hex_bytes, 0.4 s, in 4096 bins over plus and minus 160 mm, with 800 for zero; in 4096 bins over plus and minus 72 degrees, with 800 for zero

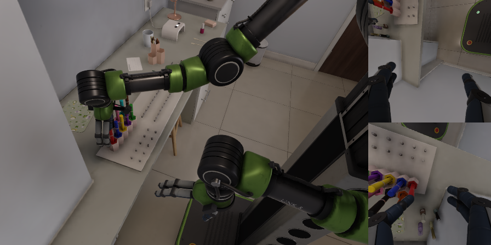R -194 634 487, -1 99 -15, 3 -15 -99, 65, tips 0 -39 144, 12 43 147, -12 43 147. L 63 578 234, -45 88 15, 84 47 -27, 126, tips 0 75 145, 12 -74 147, -12 -74 147. Base. Camera 785, 8 75 66, 99 -11 0

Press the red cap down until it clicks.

8717ED67A8008008004508007437FD80087580080087C8007FD7F9808800800800000800800800800800800800800800800800800
